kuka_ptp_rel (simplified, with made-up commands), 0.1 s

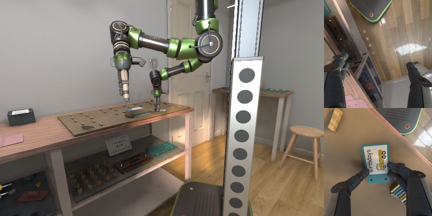R joints -23 -3 77 -39 -84 -72, 407 -158 30, 0 0 -100, -22 97 0, 39, tips 0 -28 146, 12 28 147, -12 28 146. L joints 22 -12 116 -42 -110 -89, 321 392 213, 0 0 -100, -58 82 0, 126, tips 0 75 145, 12 -74 147, -12 -74 147. Torso joints 839. Base. Camera -19 923 295, 33 -92 -22, -94 -34 -3

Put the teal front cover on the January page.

R: PTP_REL {A1 0.01, A2 -0.12, A3 0.66, A4 0.03, A5 -0.41, A6 -0.34}
R: GRIP(24.3)
